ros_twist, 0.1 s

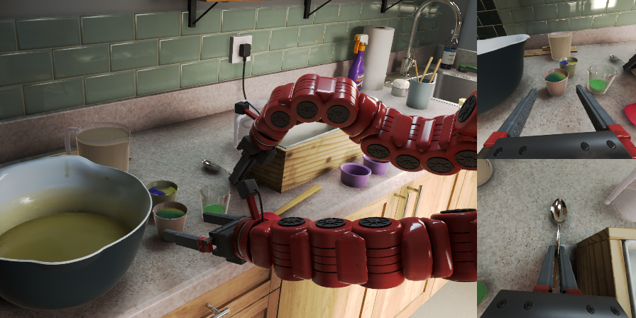R 570 -446 17, 33 -38 -87, -75 -66 0, 8. L 660 -178 49, 67 -68 -31, -71 -70 0, 80. Camera 624 547 510, -5 -91 -41, -100 2 7

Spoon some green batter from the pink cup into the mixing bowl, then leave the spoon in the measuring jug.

right_twist: {linear: {x: 0.021, y: 0.018, z: 0.076}, angular: {x: 0.00, y: 0.00, z: 0.00}}
right_gripper: {position: 0.005}
left_twist: {linear: {x: 0.073, y: -0.071, z: -0.034}, angular: {x: 0.00, y: 0.00, z: 0.00}}
left_gripper: {position: 0.080}
